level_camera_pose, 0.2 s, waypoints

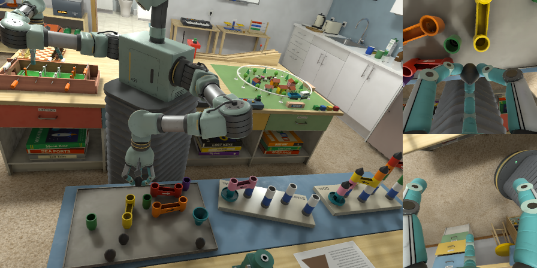R -710 529 1276, 0 100 0, 86 0 -51, 142, tips 0 -82 147, 71 41 147, -71 41 147. L -106 668 658, 0 100 -1, -80 -1 -60, 25, tips 0 21 146, 18 -11 146, -17 -10 146. Base. Camera 777, 10 55 83, 98 -17 0
R322632569500600500586500449142t500500500i500500500m500500500 L474667415500600499420499440025t500500500i500500500m500500500 B500500500

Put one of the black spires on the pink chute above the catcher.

R323632569 L494663414500600500420500440010t500479489i475516483m525515484
